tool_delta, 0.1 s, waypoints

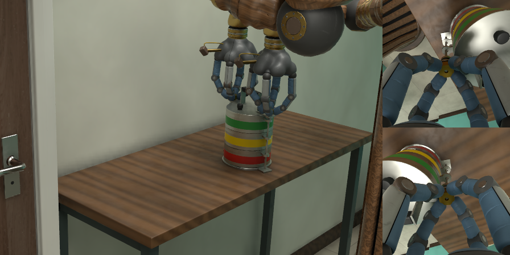R 151 521 1904, 0 100 1, 37 0 93, 17, tips 0 -18 175, 19 -5 175, 5 19 175, -18 4 175. L 245 520 1756, 0 100 0, -92 0 38, 17, tips 0 18 177, 18 -5 175, -6 -18 175, -18 6 176. Camera 711, 1 32 95, 100 -4 0

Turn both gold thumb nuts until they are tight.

R500500505500500520485t500516490i474510483m491474483r524491485 L500500506500501520485t500480487i473507481m508528481r528494481
